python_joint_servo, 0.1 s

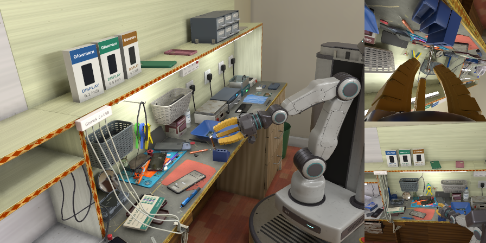R joints 33 -24 141 -11 -30, 378 -204 107, 81 -52 -28, 35 80 -48, 37. Torso joints 13. Camera 1126 675 682, -51 -76 -40, -81 58 -8
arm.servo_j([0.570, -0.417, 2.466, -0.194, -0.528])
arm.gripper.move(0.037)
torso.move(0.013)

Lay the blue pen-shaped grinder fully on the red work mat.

arm.servo_j([0.568, -0.446, 2.429, -0.074, -0.530])
arm.gripper.move(0.035)
